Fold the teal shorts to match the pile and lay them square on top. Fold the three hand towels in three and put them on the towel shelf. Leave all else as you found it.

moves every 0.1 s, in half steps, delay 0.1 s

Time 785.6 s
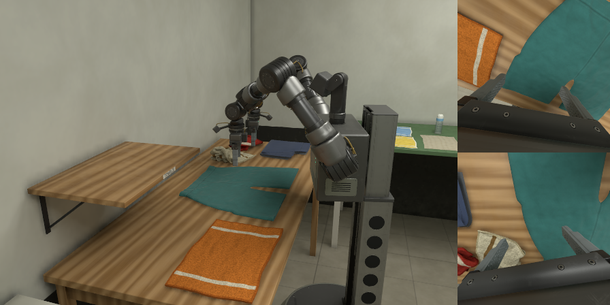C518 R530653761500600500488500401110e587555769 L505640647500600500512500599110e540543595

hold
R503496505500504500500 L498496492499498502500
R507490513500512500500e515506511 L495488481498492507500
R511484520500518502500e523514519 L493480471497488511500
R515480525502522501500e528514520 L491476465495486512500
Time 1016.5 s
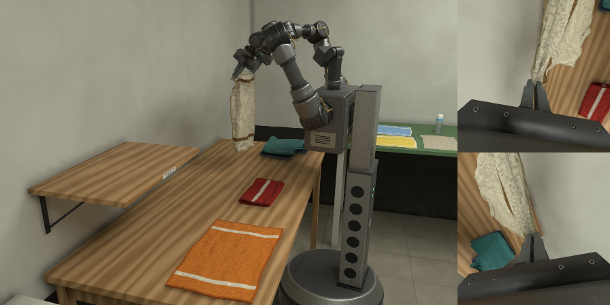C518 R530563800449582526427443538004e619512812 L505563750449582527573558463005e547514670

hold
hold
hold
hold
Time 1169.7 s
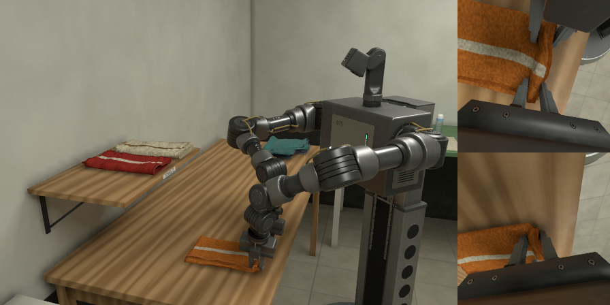C518 R524690548482596480594511468019e508598609 L517691528498596527594511469016e565589483

R495506503500498498491 L492506502500500498492
R493508504 L492506502
R491508504501500498493e497496505 L492508500500500500494
R489508505501502498493 L490508501500500500494
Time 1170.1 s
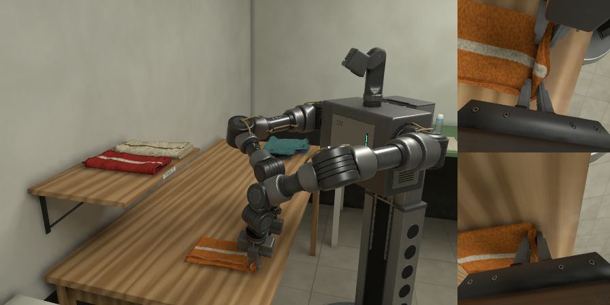C518 R523690548483596479595510469011e507597610 L516690528498596527594511469012e564589484

R489508505502500500494 L490508501500500500494
R491508504502500500494 L492508502
R493508504502500500494
L496508499
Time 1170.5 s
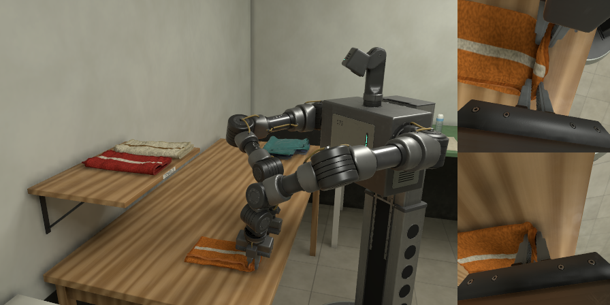C518 R522690548483596480594510469011e507597610 L515690529498596527594511469011e564589485

R495506503 L496506499
R495492503 L496492499
R495478503 L496476499
R495466503 L496466499
R499460502 L498460500
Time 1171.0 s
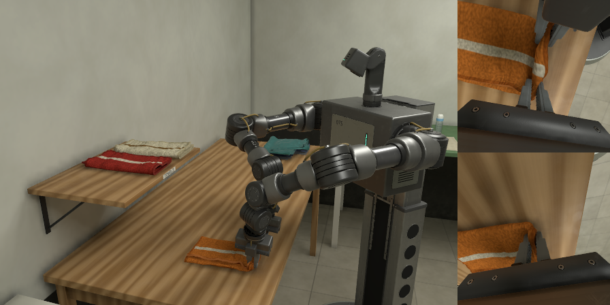C518 R521687549483597480594510469011e506594611 L514687529498596527594511469011e564586484

R500456502 L498458500
R499458502 L498458500
R496460501 L498460500
R496464501 L498462500
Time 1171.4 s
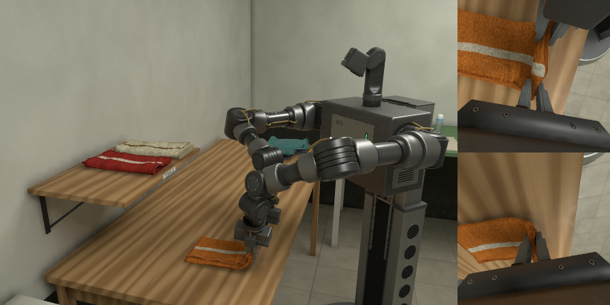C518 R521679549483596480594510469011e506588612 L514679529498596527594511469011e565581484

R499476502 L500476500
L500490500
hold
hold
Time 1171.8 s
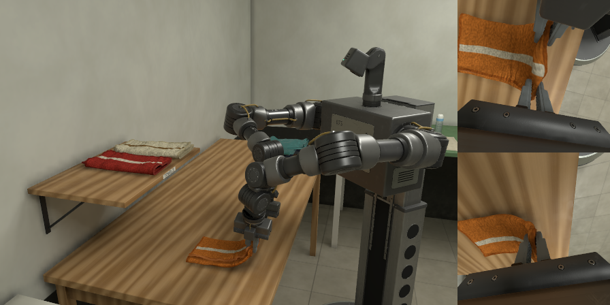C518 R521675549483597480594510469011e506585612 L514675529498596527594511469011e565579484

hold
hold
R498474500500498502500 L498474500499498502500e504476501
R496448501501496504500e505452503 L496448501499496504500e512458497
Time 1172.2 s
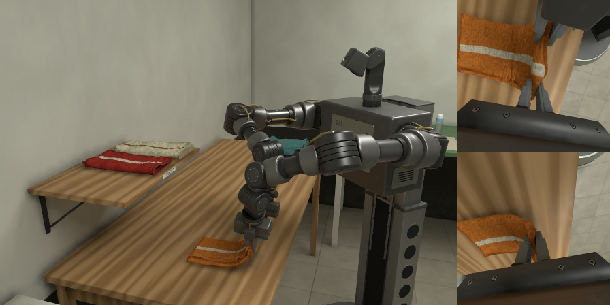C518 R520674549483596480595511469011e506584613 L514674529497596527594511469011e566577484

R495430503501496506500 L496430501499496504500
R495430503501496506500 L498430500501496504500
R492432502501498506500e511440503 L496430501501496504500
R492434500503498503500e519426501 L494434500501496504500
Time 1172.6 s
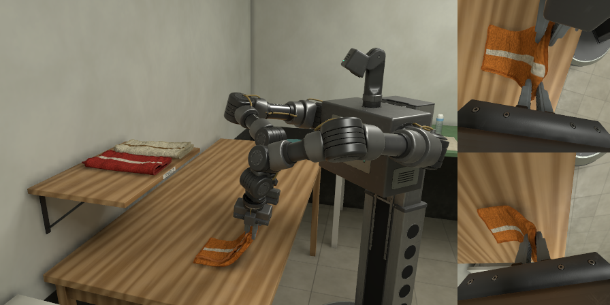C518 R519660550480596480595514472011e507572614 L513660529493596527595514472011e569568482

R492434502503496505500e520424505 L494434501501498504500
R496434501501494506500 L498434500501496504500
R500432498502492508500e521440503 L503432497501494506500
R502432491502492508500e534428496 L508432490501492510500
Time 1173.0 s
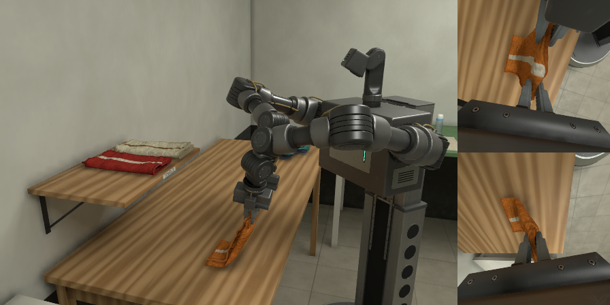C518 R518646550477595481595518475011e511559615 L512646529489596527595518475011e573560481

R505432486502490510500e538428495 L515434486501490510500
R507432486502488510500e536440495 L516432483502488510500
R509432487502488510500 L515432486502488510500
R506434490502490510500 L514434488502490510500
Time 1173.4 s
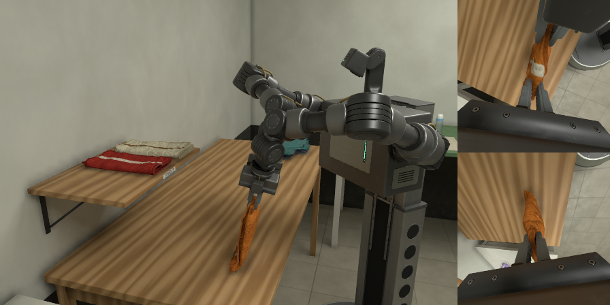C518 R519632547472594480595525483011e519546614 L515632526480594527595525483010e582552475

R506432490503488512500 L514432488502490508500
R507434488503488512500e539446500 L515434486502490508500
R516448482501488510500e546446495 L524448481500488508500
R523462476500488508500e543458489 L534462479500486508500
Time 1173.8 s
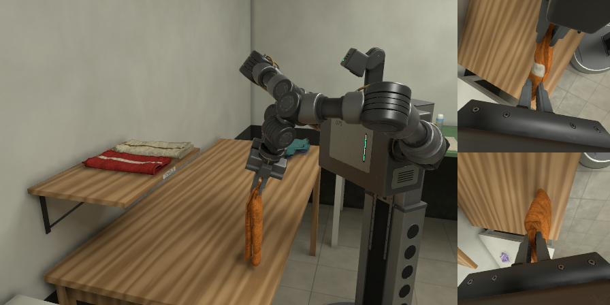C518 R521620544467592479594532491011e526536614 L518619523472592526594531491008e590546471

R527470475500486508500e534472487 L539470476500486508500
R527470475500484508500 L539470474500486508500
R527472475500484508500 L537472474500486508500
R529472474500486508500 L537472476500486508500e554484478
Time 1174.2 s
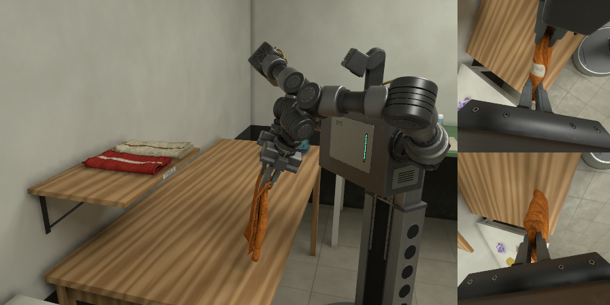C518 R526613539464590475593537501011e533531611 L526613518464590523593537500008e601544464

R529470474500486508500 L539470476500486508500
R529468474500486508500 L539468476500486506500
R529470474500486508500 L539470476500486506500
R525472477500486508500 L535474477500486506500
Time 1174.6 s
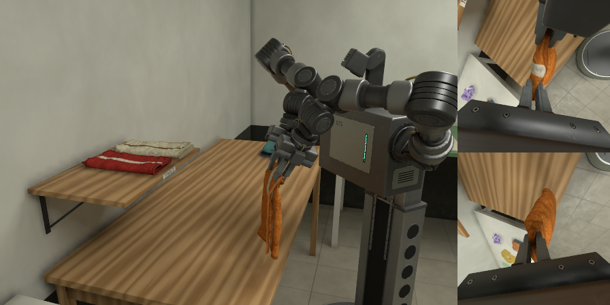C518 R532607534462588472590542509011e539527608 L534607513457588519590542509008e612541460

R517484485 L523482484500490506500
L509492494500496502500
hold
hold
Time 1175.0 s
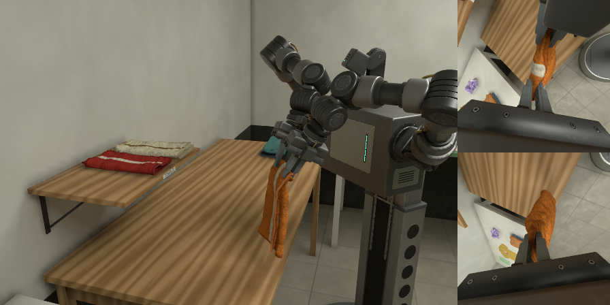C518 R535605532461587470589544513011e541526607 L537605511454587518589544513008e616541459

hold
hold
hold
R502498501 L502498500
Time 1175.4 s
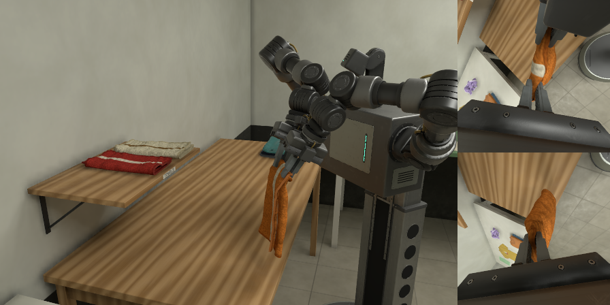C518 R534605532461587470589544513011e541526607 L537605511455587517589544513008e616541459

hold
hold
hold
hold
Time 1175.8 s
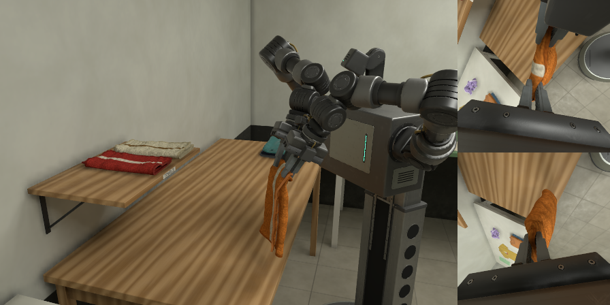C518 R535605532461587470589544513011e541526607 L537605511455587517589544513008e616541459

R500498500
R500492500e500488502 L500492500e502490500
R500480500e500476502 L500480500e502478500
R500466502e500464502 L500466500e500464500
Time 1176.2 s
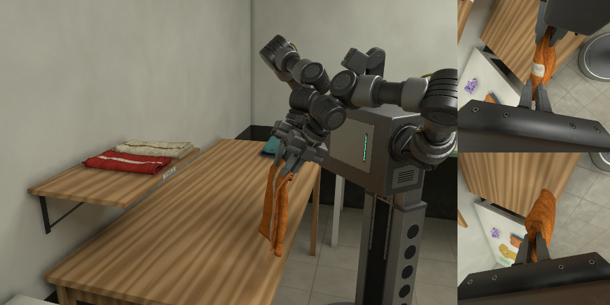C518 R534603532461587470589544513011e541524607 L537603511455587518589544513008e616539459

R500456502e500456502 L500454502e502456500
R500446502e501450506 L500444500e502450501
R500444502e503450505 L500444500e504450501
R500448500e501452504 L500450500e502454501
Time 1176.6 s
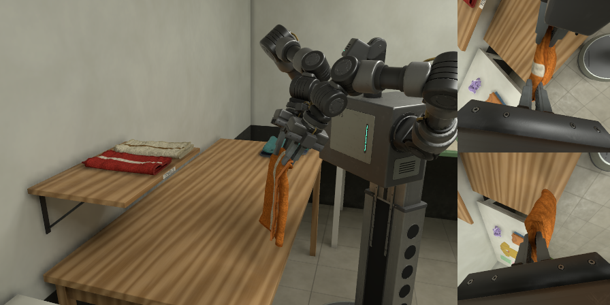C518 R535592532461587470589544513011e542514608 L537591511455587518589544513008e617529459

R500454500e500456502 L500456500e500456500
R500458500e498456500 L500458500e500458498
R500460500e498456500 L500458500e500458498
R500456500e500454502 L500454500e502456500
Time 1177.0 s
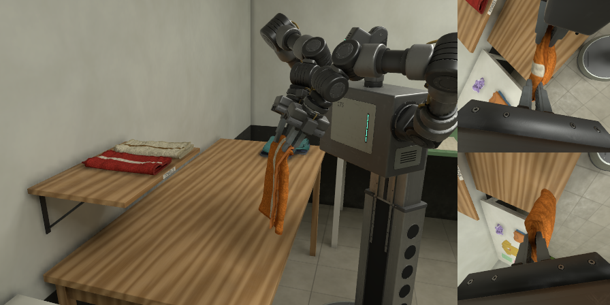C518 R534584532461587470589544513011e542506608 L537584511455587518589544513008e617520459

R500458502e500456502 L500456500e502456500
R500456502e499456502 L502456500e500456500
R500456500e498456500 L500456500e500456500
R500456500e498456500 L500458500e500456500
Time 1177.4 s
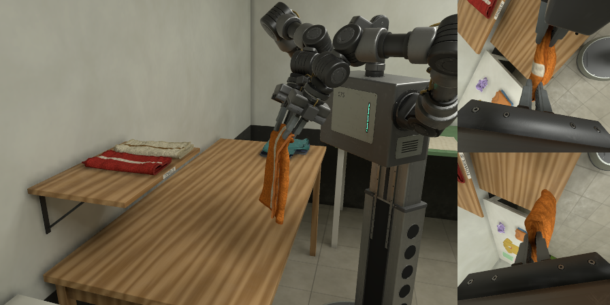C518 R535574532461587470589544513011e542497608 L537573511455587517589544513008e617511459

R500458500e500456500 L500460500e500458500
R500460500e498456500 L500460500e500458498
R500468502e498460499 L500466500e497460497
R500478502e496472499 L500478500e498472499
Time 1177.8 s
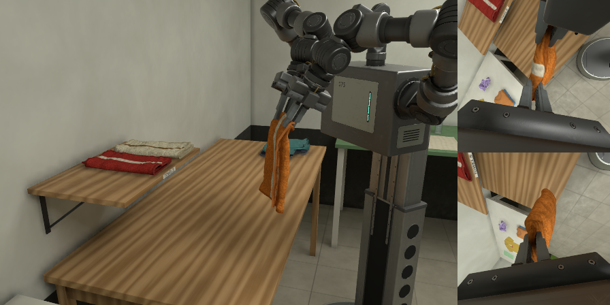C518 R535567532461587470589544513011e541488607 L537567511455587517589544513008e617503459

Re498488500
R500500500
L500498500
hold
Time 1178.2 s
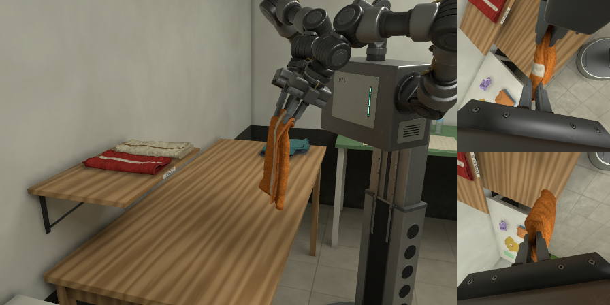C518 R534566532461587470589544513011e541487607 L537566511455587518589543513008e616501459

hold
hold
B504500507
B511500521
R500500498500498500500 L499500496 B521501538
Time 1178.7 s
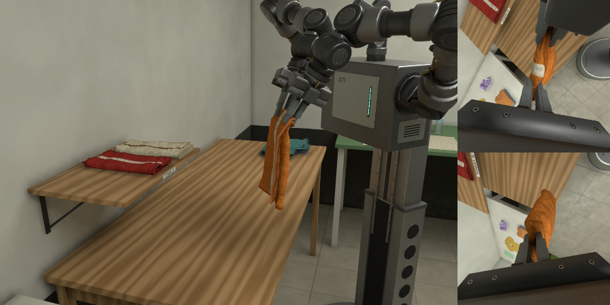C518 R535566531461587470589544514011e539487604 L538566510454587517589544514008e618501458

R496502493 B529501553
L497504488 B535502564
R498502490 L498504490500498500500 B537502570
B538503571
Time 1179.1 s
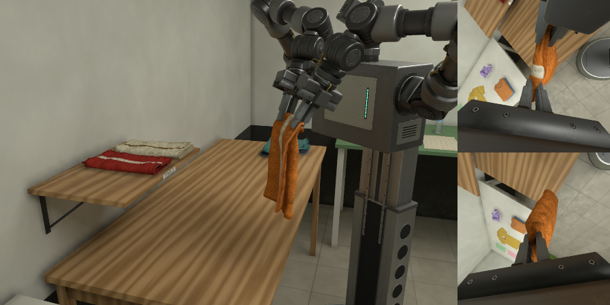C518 R535566509467587464585544528010e528487581 L542566489453588509586544528008e631501450

B536502566
B531502557
B524501544
B516501530
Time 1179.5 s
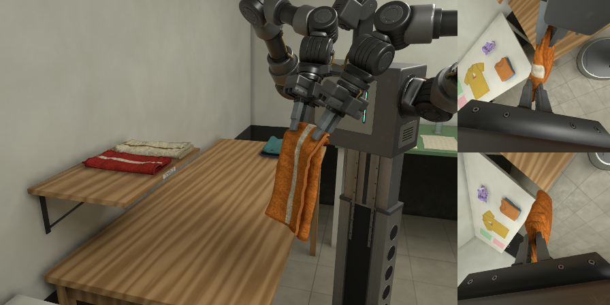C518 R542566483475587458578544544010e521487557 L552566465451587500578544544008e645501445

R500498506 L500496506 B509501511
R498498509 B510500497
L498496509 B522500488
L494500501500500500500 B537500483
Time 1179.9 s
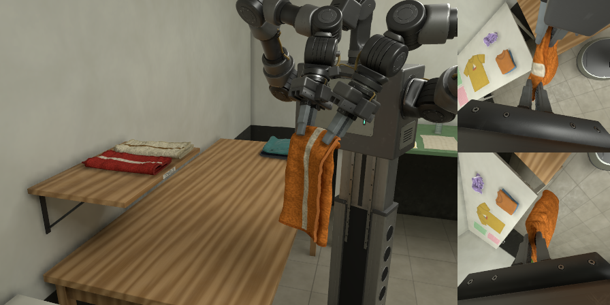C518 R540565480475587457577545545010e517487552 L550565462451587499578544545008e641501441

B549499477
L483510482 B557499472
B562499472
B559499474
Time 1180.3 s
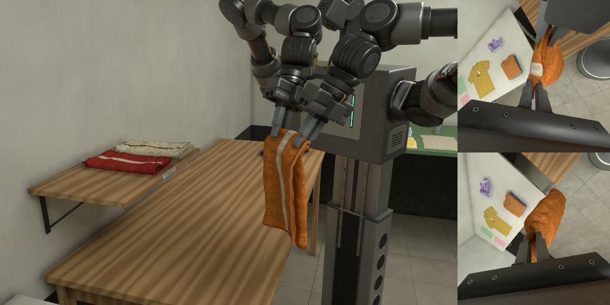C518 R519566469473587459580544540010e499487542 L528566450451587502580544540008e615501423

B551499476
B541499480
L511494510 B528500487
B513500494
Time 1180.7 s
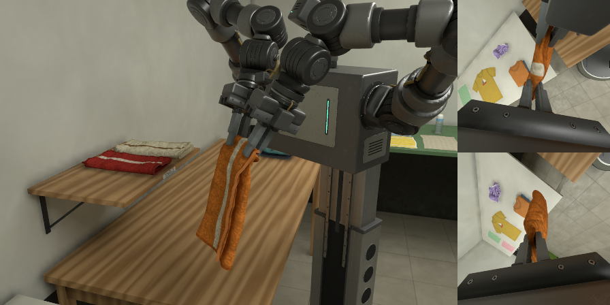C518 R496566462471587461583543535010e484487536 L504566442452588505583543535008e593501411

B504500494
B501500485
B503500472
R495498505500502500500 B505500460
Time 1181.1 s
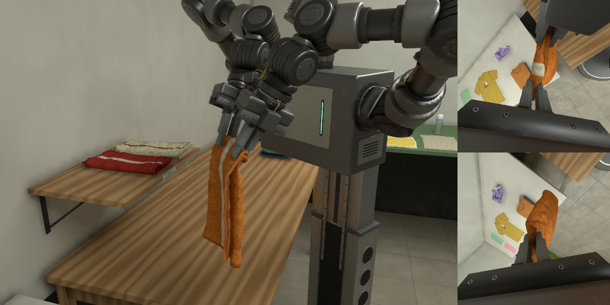C518 R494566463469587462584544532010e482487539 L501566443451587507584544532008e586501409

L486502502 B507500449
R487504499 L487504499500502498500 B508500439
R494502501 B509499430
L503498503 B509499424
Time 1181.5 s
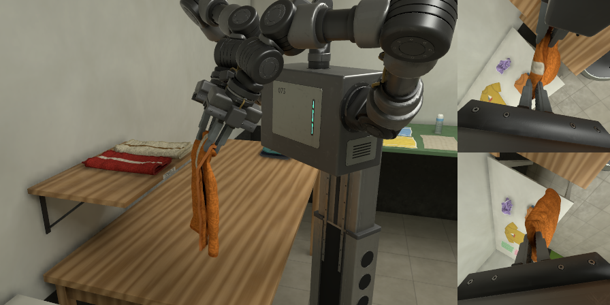C518 R474566478463587469589544516010e479487554 L478566457454587516589543516008e559501408

R504496507498502500500 B510499422
B510499421
B510499420
B510499421
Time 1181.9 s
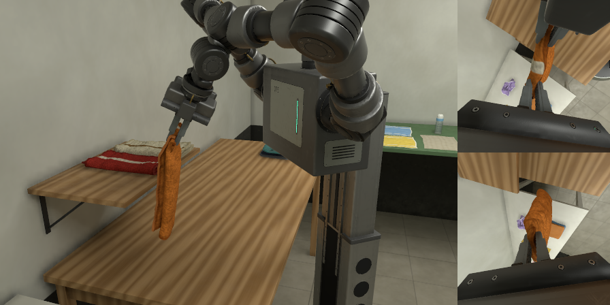C518 R460566499457587477590544497010e479487574 L459566477458587525590544498008e523501414

B509499427
B508499435
R504498501 B507499444
B506500453
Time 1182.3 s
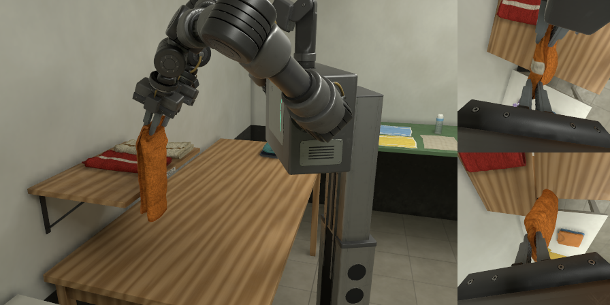C518 R448566522453587486587544479010e483487591 L443566501464588533588543479008e495501425

B505500464
R501500496 L501500496 B503500476
L501500496 B502500489
R503500495 L502498493
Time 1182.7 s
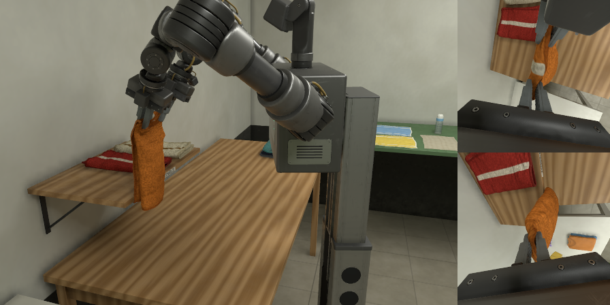C518 R444566533452587491585544470010e485487597 L437566513468588536585543471008e484501431

L505498495
hold
R500498502
hold
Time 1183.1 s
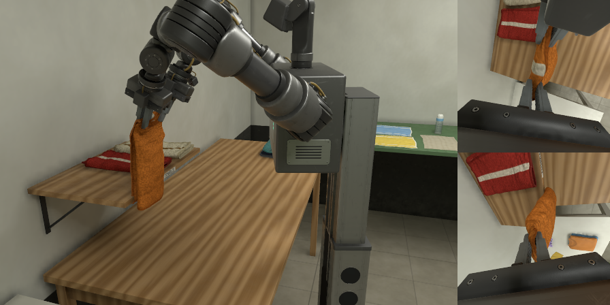C518 R445566532452587491585544471010e485487597 L438566512467587536585544471008e484501430

R499500502500500500500
hold
hold
R502498500
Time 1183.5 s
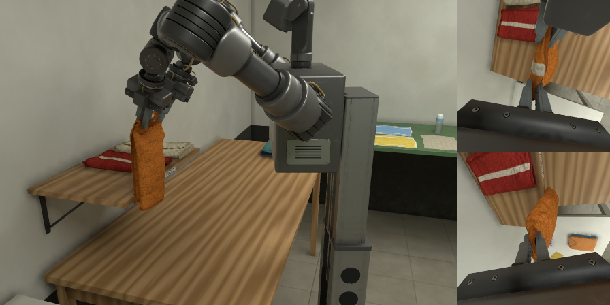C518 R444566533452587491585544471010e485487597 L437566513468587536585544471008e484501430

hold
R500500502
hold
hold
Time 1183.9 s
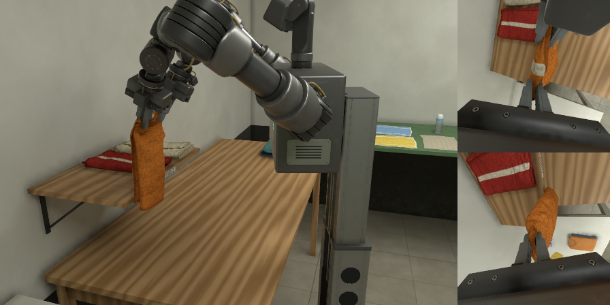C518 R445566533452587491585544471010e485487597 L437566513467587536585544471008e484501430

hold
hold
hold
hold
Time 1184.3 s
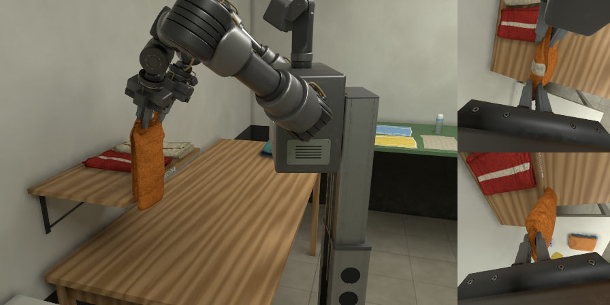C518 R445566532452587491585544471010e485487597 L437566513467587536585544471008e484501430

hold
hold
hold
hold
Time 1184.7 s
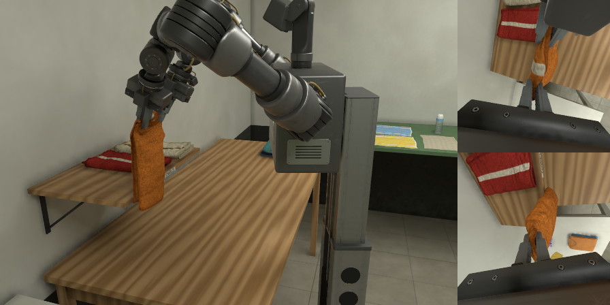C518 R445566533452587491585544471010e485487597 L437566513467587536585544471008e484501430

hold
hold
hold
hold
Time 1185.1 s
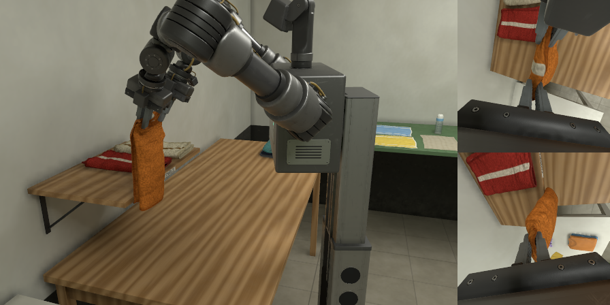C518 R445566532452587491585544471010e485487597 L437566513467587536585544471008e484501430

hold
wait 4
R485502506500500502500 L487504505500500502500
R472506511501500504500 L471506509501500504500
R462508514501500506500 L462508512501502506500
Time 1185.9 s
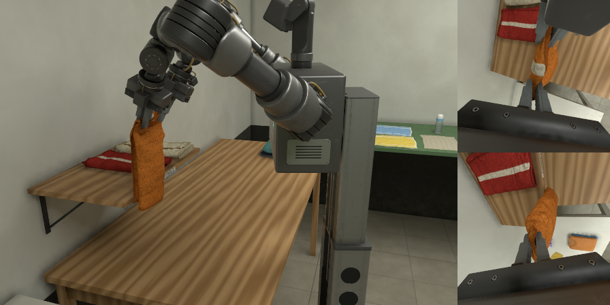C518 R443566533451587491585544471010e484488597 L436566513467587536585544471008e483502431

R461508516 L460510512
R461512516501500504500 L462514512501500504500
R462516514 L464516511
R464518513 L464516511500500502500
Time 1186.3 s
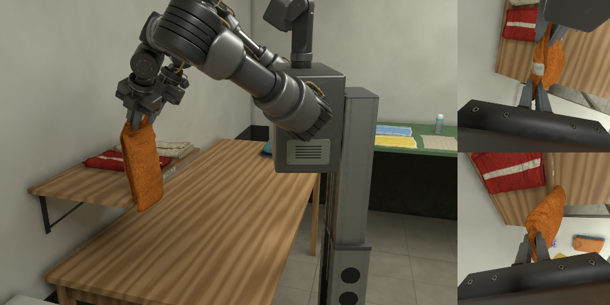C518 R435569536449586491584547471010e480491599 L428569516465586537584547471008e478504434

R464518513 L464518511
R462518514502500501500 L464518511500500502500
R463518516 L462518514
R463518516500502502500e488512503 L462518514e482508519
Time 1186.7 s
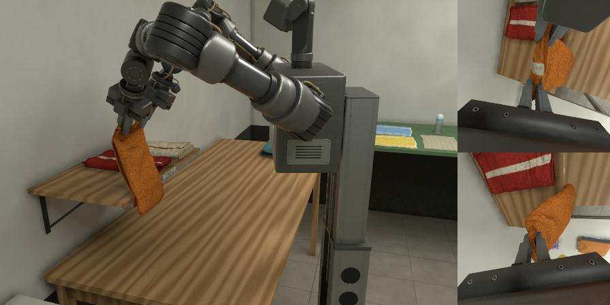C518 R427572538449585492583547472010e477495600 L421572518464585538583547472008e474507438

R464518513 L464518511500500502500e482508519
R464522513500500502500 L464522511e482512519
R464528513 L464528511
R462530514 L462530514
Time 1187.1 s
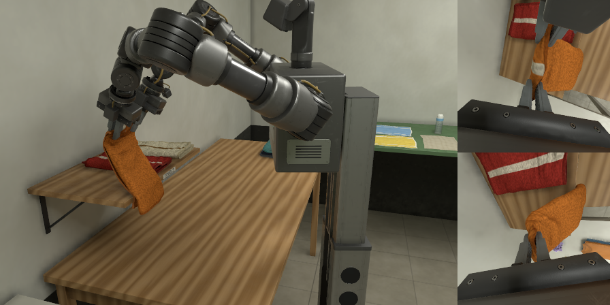C518 R419578541448585492583548472010e474498601 L412578521464585538583548472008e470510443

R462530514 L462530514
R463532516 L464532511
R465532515 L464532511
R466530513 L464530513
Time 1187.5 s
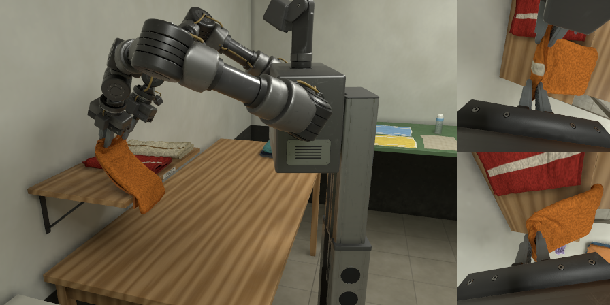C518 R412584544448585492583548472010e470504602 L405583523464585538583548472008e465515447

R464530513 L464530513
R464530513 L464530511
R462530514 L464530511
R466530513 L466528511
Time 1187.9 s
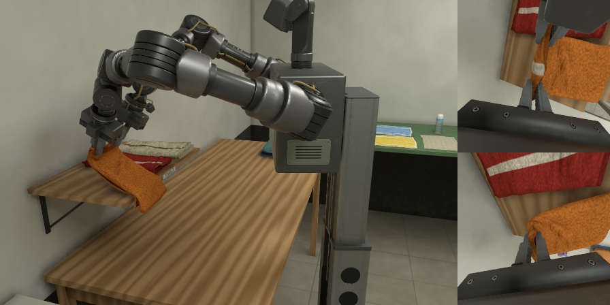C518 R404591546448585492583548472010e466510603 L397591526464585538583548472008e461520452

R468528512e489520499 L466526511
R470526512 L468526510
R470522512 L469524510
R470524512 L469526510
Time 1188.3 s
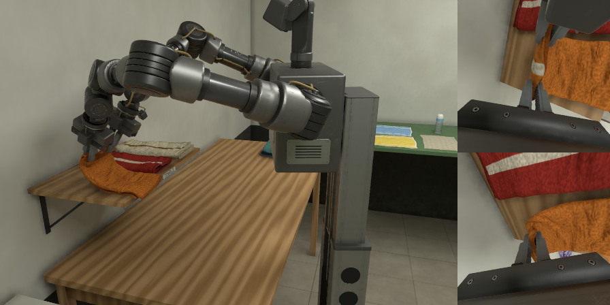C518 R398596549448585492583548472010e464515603 L391595528464585538583548472008e457524458

R468524512500500498500 L468524510498500500500
R466526513 L468526512
R468526512 L468524512
R468524512 L468526510500500500500
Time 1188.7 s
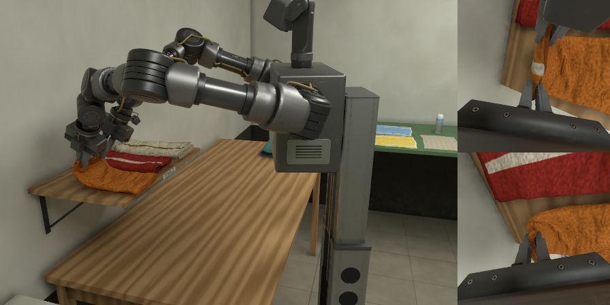C518 R391601551449586492584547472010e462521602 L384601531464586537583547472008e454528464

R470524512 L469524510
R470526512 L469526508
R471528509 L471528509
R471528509 L471528509
